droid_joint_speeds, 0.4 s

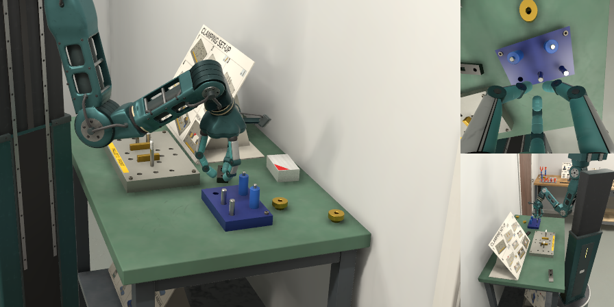R joints -27 5 120 41 -107 123, 333 208 100, 0 1 -100, 23 -97 -1, 21, tips 0 -19 152, 17 10 152, -16 9 152. Torso joints 813. Base. Camera 1321 -997 787, -58 72 -38, 77 64 3

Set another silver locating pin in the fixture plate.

[0.04, 0.04, -0.11, -0.01, 0.02, -0.04, 0.85, 0.000, 0.000, 0.000, 0.000, 0.000, 0.000, 0.000, 0.000, 0.000, 0.000, 0.000, 0.000, 0.000]
